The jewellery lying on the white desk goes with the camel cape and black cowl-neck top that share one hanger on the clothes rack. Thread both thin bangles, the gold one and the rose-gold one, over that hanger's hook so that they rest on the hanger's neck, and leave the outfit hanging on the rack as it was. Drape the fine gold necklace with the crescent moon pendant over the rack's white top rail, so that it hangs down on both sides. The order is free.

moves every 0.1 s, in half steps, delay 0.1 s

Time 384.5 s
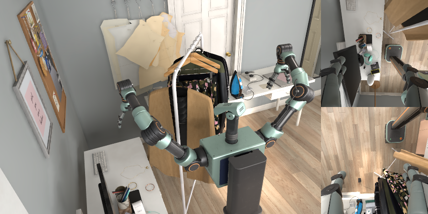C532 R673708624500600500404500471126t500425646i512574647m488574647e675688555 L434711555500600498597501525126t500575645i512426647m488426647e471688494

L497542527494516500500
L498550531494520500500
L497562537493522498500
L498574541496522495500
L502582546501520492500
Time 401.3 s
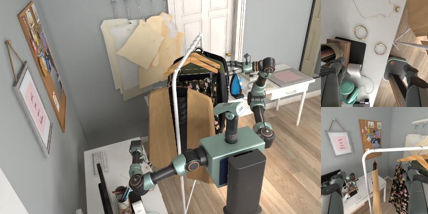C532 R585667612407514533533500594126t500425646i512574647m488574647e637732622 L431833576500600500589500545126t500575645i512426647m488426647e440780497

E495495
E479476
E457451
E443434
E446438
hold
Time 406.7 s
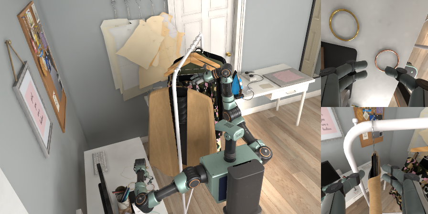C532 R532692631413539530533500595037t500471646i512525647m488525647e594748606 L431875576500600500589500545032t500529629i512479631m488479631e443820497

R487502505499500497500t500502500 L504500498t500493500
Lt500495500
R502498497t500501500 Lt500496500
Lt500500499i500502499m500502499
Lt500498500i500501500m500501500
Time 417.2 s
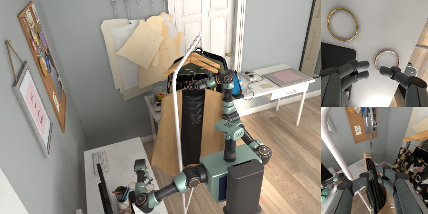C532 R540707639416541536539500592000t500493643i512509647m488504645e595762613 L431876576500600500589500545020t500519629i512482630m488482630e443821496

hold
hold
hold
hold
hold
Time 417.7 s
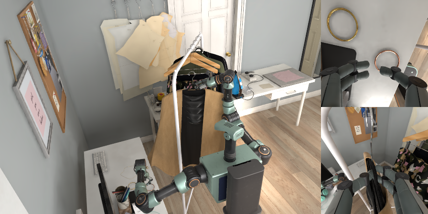C532 R540707639416541536539500592000t500493643i512509647m488504645e595762613 L431876576500600500589500545020t500519629i512482630m488482630e443821496

Ri500481490m500482490
hold
hold
hold
hold
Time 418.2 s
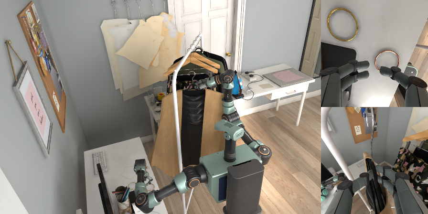C532 R540707639416541536539500592000t500493643i512509647m488504645e595762613 L431876576500600500589500545020t500519629i512482630m488482630e443821496

hold
hold
hold
hold
hold
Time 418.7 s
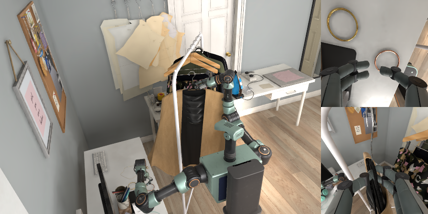C532 R540707639416541536539500592000t500493643i512509647m488504645e595762613 L431876576500600500589500545020t500519629i512482630m488482630e443821496

hold
hold
hold
Rm500481489
hold
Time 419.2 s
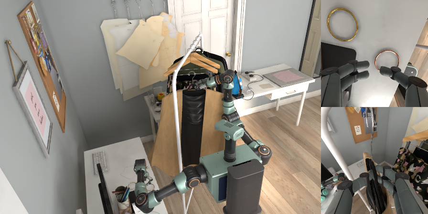C532 R540707639416541536539500592000t500493643i512509647m488504645e595762613 L431876576500600500589500545020t500519629i512482630m488482630e443821496

hold
hold
hold
hold
hold
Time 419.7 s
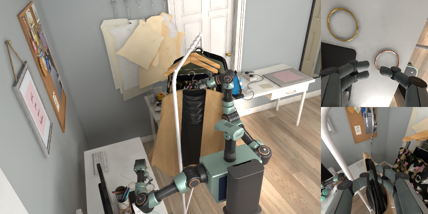C532 R540707639416541536539500592000t500493643i512509647m488504645e595762613 L431876576500600500589500545020t500519629i512482630m488482630e443821496

hold
hold
hold
hold
hold
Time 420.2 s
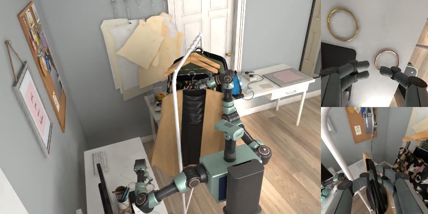C532 R540707639416541536539500592000t500493643i512509647m488504645e595762613 L431876576500600500589500545020t500519629i512482630m488482630e443821496

hold
L502500497
L502502497
L502506497
L502506497
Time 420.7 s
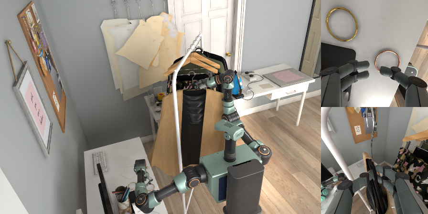C532 R540707639416541536539500592000t500493643i512509647m488504645e595762613 L431877576500600500589500545020t500519629i512482630m488482630e443821497

L504508498
L504508498
Rt500517491i500481491m500481488 L502508497
L502506497
L502508497
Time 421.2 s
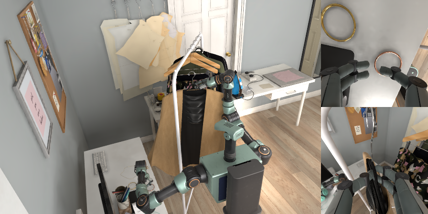C532 R540707639416541536539500592000t500493643i512509647m488504645e595762613 L431880576500600500589500545020t500519629i512482630m488482630e444824497

L502508497
L503508495
L504506498
L504506498
L502506497
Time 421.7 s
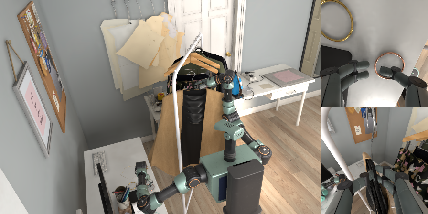C532 R540707639416541536539500592000t500493643i512508647m488504645e595762613 L431882576500600500589500545020t500519629i512482630m488482630e446826497

L502508497
L502508497
Ri500482491m500480487 L502506497
L501506498
L502496497
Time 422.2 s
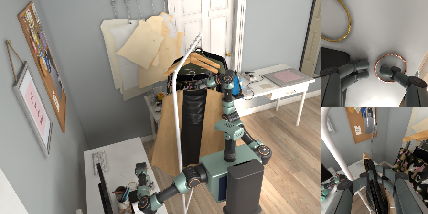C532 R540707639416541536539499592000t500493643i512508647m488504645e595762613 L431885576500600500589500545020t500519629i512482630m488482630e447828497

hold
hold
hold
hold
hold
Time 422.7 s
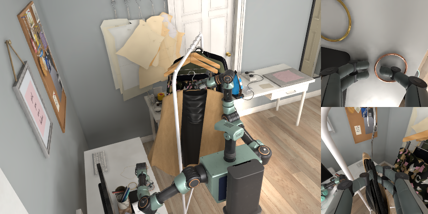C532 R540707639416541536539499592000t500493643i512508647m488504645e595762613 L431885576500600500589500545020t500519629i512482630m488482630e447828497

hold
Lt500495500i500505500m500505500
L501498498
hold
Lt500497500i500505500m500505500
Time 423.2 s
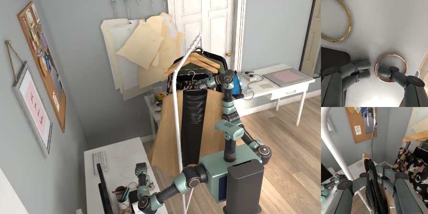C532 R540707639416541536539499592000t500493643i512508647m488504645e595762613 L431885576500600500589500545012t500515629i512485630m488485630e447828497

L502500497t500497500i500505500m500504500
Lm500504500
Lt500497500i500504500m500504500
L502498497t500497501i500504501m500504501
Lt500497501i500504501m500504501
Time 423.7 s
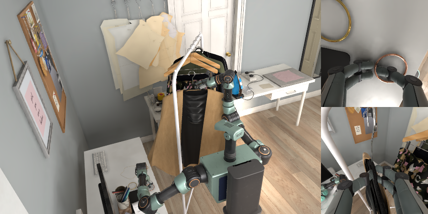C532 R540707639416541536539499592000t500493643i512508647m488504645e595762613 L431885576500600500589500545003t500511629i512491630m488491630e447828497

L502500497t500496500i500504500m500504500
Lt500496500i500503500
L502500497t500500499i500501499m500500499
L502498497t500498498i500503498m500502499
hold
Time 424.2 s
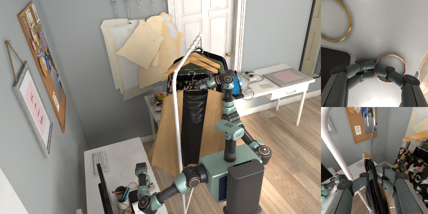C532 R540707639416541536539499592000t500493643i512508647m488504645e595762613 L431885576500600500589500545000t500509630i512493631m488494631e447828497

R505494496
L504498498
hold
hold
hold
L502496497
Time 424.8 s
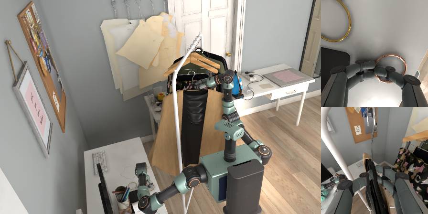C532 R540707640416541536539499592000t500493643i512508647m488504645e595762613 L431885576500600500589500545000t500509629i512494630m488494630e447828497

L504492498
L504484498t500498499
L504478498i500502499
L506474499
L507470500
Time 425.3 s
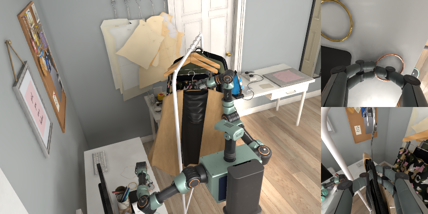C532 R540707640416541536539499592000t500493643i512508647m488504645e595762613 L432882576500600500589500545000t500509629i512494630m488494631e446826497

L507466500
L507462500
L510460500t500499499
L510458500
L510458500
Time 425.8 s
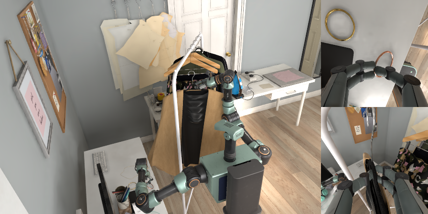C532 R540707640416541536539499592000t500493644i512508647m488504645e595762613 L433873577500600500589500545000t500509629i512494630m488494631e443822497

L509462501
L507470500
L507480497
L505488496
hold
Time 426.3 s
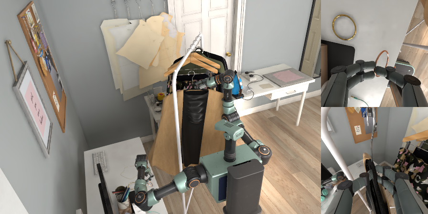C532 R540707640416541536539499592000t500493644i512508647m488504645e595762613 L435866577500600500589500545000t500509629i512494630m488494631e441818498

hold
hold
hold
L502496497
hold
L503496495
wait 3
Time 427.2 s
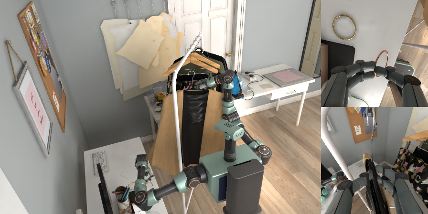C532 R540707640416541536539499592000t500493644i512508647m488504645e595762613 L435866577500600500589500545000t500509629i512494630m488494631e441817498

L504490501t500498499
L505482503t500496498i500503498m500504497
L507470507t500494497i500505498m500505497
L509464511
L509468511
